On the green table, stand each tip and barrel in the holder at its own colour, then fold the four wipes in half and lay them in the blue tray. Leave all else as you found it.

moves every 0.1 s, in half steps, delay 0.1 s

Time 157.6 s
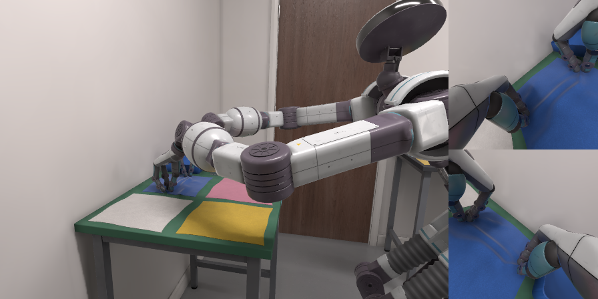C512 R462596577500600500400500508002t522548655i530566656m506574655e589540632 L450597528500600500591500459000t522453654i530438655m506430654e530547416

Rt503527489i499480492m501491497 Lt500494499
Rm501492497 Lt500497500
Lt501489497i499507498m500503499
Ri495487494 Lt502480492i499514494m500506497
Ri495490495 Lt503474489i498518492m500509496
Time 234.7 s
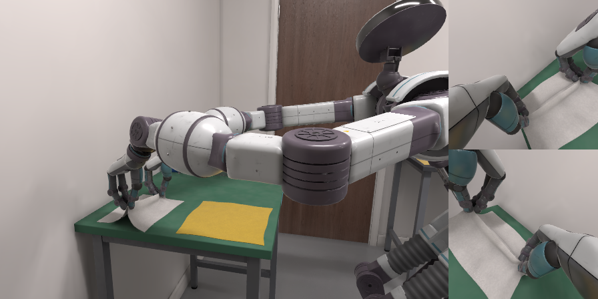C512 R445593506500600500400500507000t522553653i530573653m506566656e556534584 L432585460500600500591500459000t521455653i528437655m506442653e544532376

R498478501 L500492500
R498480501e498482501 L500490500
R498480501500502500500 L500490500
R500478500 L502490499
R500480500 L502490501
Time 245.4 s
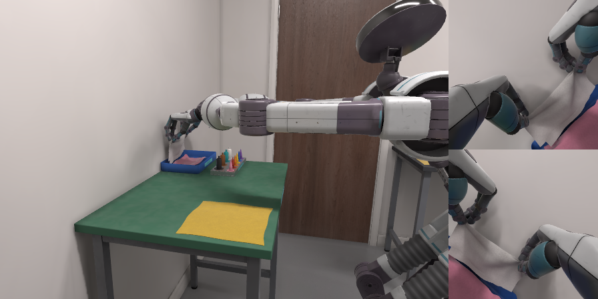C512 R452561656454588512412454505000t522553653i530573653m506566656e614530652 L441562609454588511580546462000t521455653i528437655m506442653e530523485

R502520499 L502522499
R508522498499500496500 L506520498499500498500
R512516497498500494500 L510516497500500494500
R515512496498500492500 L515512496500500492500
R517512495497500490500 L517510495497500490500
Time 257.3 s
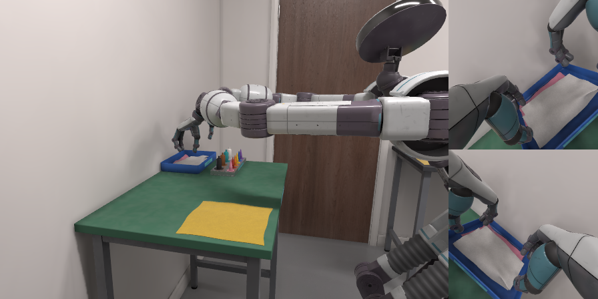C512 R475566650501600500400501508053t521521654i530595655m506595655e615522653 L460573604499600500591501459054t521479653i530405654m506405654e531523486

R512492461 L511462458499500498500
R512498447e512494505 L515476440
R516500438e510490506 L519492424
R518500429 L522500415
R520500422 L524500413
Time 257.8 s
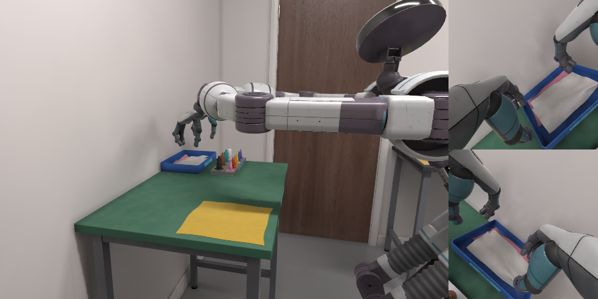C512 R479564638500600500400500508053t521521654i530595655m506595655e618520654 L464565592499600500591501459054t521479653i530405654m506405654e526518471

R521500418 L524500413
R524502415 L524502413
R524502415e498494499 L524504413
R522502413e495492497 L523504411
R522500413 L523502411
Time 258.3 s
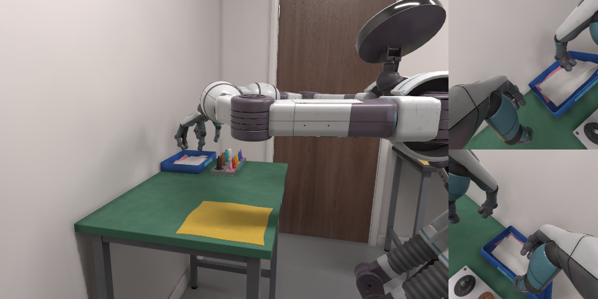C512 R484564618500600500400500508053t521521654i530595655m506595655e619520655 L470565570498600501591502459054t521479653i530405654m506405654e523519444

R522502413 L524504413
R522500413499498498500 L524502413
R522500413e478496489 L524502413
R522500413e476494488 L522502413
R524500415e476496488 L523502411
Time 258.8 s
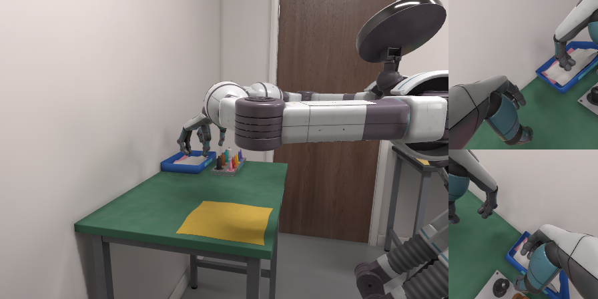C512 R491564592500600500400500507053t521521654i530595655m506595655e615520653 L477565544499600500591501459054t521479653i530405654m506405654e525520420

R524502413e468498482 L523500411
R522500419e468498482 L522500419
R511500449 L513500451
R504502484 L505504482
hold
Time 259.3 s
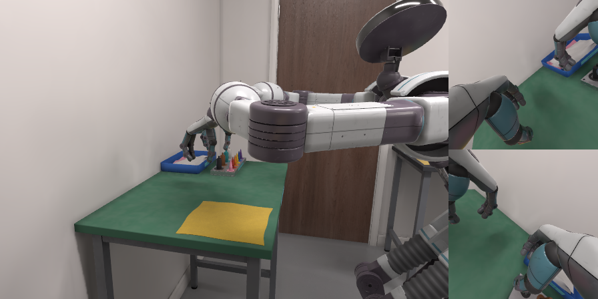C512 R496564572500600500400500507053t521521654i530595655m506595655e608519649 L482565524499600501591501459054t521479653i530405654m506405654e531521399

hold
hold
hold
R499500496 L499498496
R499500498
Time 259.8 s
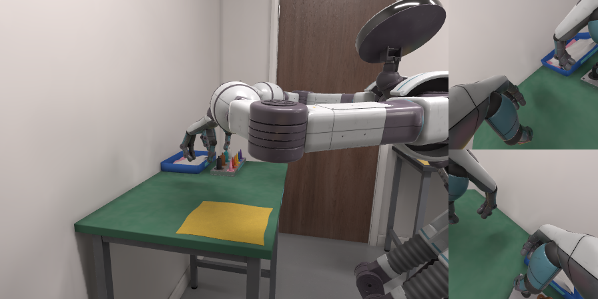C512 R496564572500600500400500507053t521521654i530595655m506595655e608519649 L482565524500600500591500459054t521479653i530405654m506405654e531521399

hold
hold
hold
hold
R510500462 L510500462
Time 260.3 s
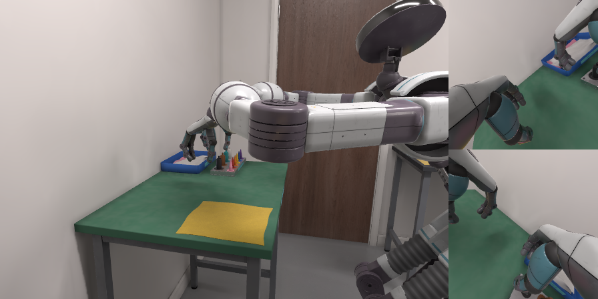C512 R496564572500600500400500507053t521521654i530595655m506595655e607519649 L482565523500600500591500459054t521479653i530405654m506405654e531521399

R519500426 L519502426
R524500406e460494474 L524500406
R523500409 L525500408
R522500413 L524500413
R522504415 L525504416
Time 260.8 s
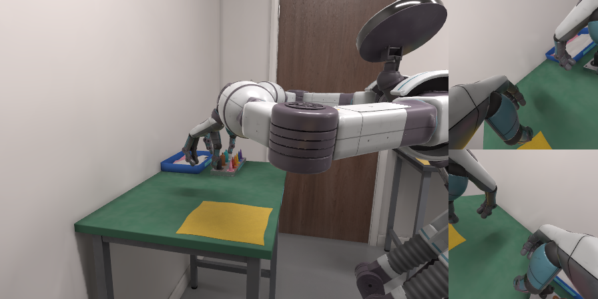C512 R500564554500600500400500507053t521521654i530595655m506595655e600519644 L487565506499600500591501459054t521479653i530405654m506405654e539521382

R522502415e449494458 L524502415
R522500413e449490456 L524500413
R524498413e451492455 L523500411
R524500413 L524500413
R522500415 L524500415
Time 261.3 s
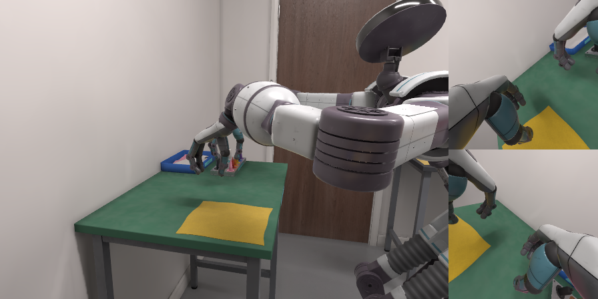C512 R507565531500600500400500507053t521521654i530595655m506595655e586518633 L494566483499600500591501459054t521479653i530405654m506405654e555521362

R522502415501500498500 L524502415
R522502413e448492440 L524502413
R522502413e449494435 L523502411
R522504415e454496438 L522502413
R522510419e456504437 L523508419
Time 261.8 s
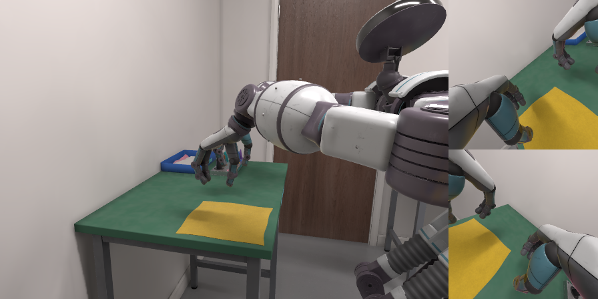C512 R513565505501600500400501507053t521521654i530595655m506595655e573517617 L501566457499600500591501459054t521479653i530405654m506405654e575520344

R517520433e464508445 L519522433e570494462
R515538448e474520457 L514540446
R508544467e484522473 L507544465
R504554484e494530485 L505552482
R501548496e499526496 L500548494
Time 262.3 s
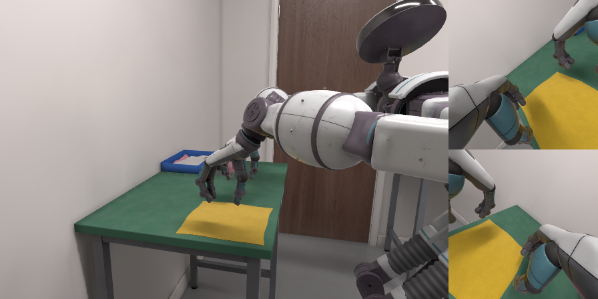C512 R517574491501600500400501507053t521521654i530595655m506595655e564521604 L505574442500600500591500459054t521479653i530405654m506405654e592520334

R500546500 L499546498
R502544499 L502544499
R499532498 L500534500
R500524500 L500526500
R500518500 L500518500
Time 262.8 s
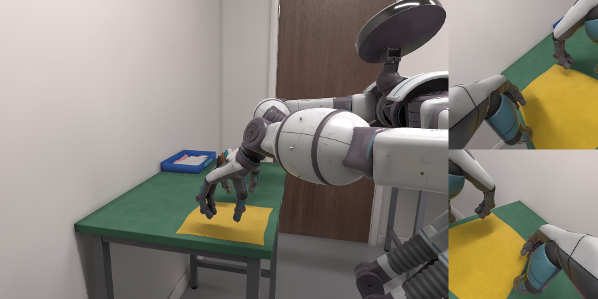C512 R517584490501600500400501507053t521521654i530595655m506595655e564528603 L505586441500600500591500459054t521479653i530405654m506405654e593522334

hold
hold
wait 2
R499500502
R499500504 L501500502
hold
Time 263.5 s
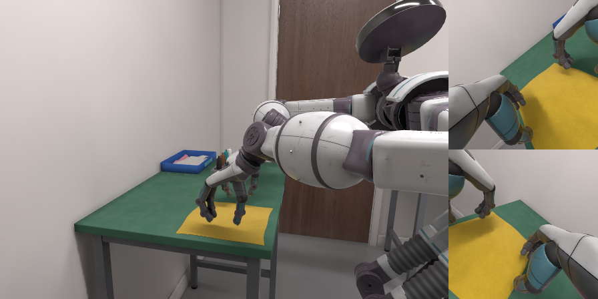C512 R517586490500600500400500507053t521521654i530595655m506595655e564529603 L505587441500600500591500459054t521479653i530405654m506405654e593522334

L501500502
hold
hold
R500506500 L500506500
R500512500 L500512500
R499520498e499504498 L500518500
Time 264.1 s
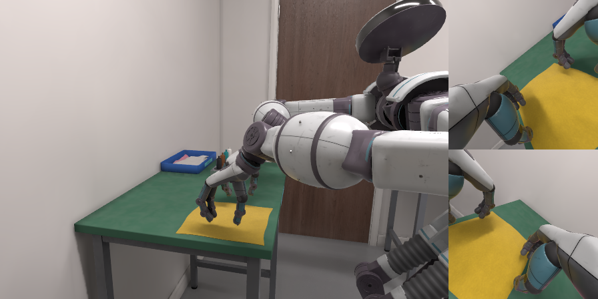C512 R517586491500600500400500507053t521521654i530595655m506595655e564530603 L505587442500600500591500459054t521479653i530405654m506405654e593522334

R499522498 L499522498
R499524498 L499524498
R499526498 L502524499
R500524500499502502500 L500520500
R500518500 L500516500
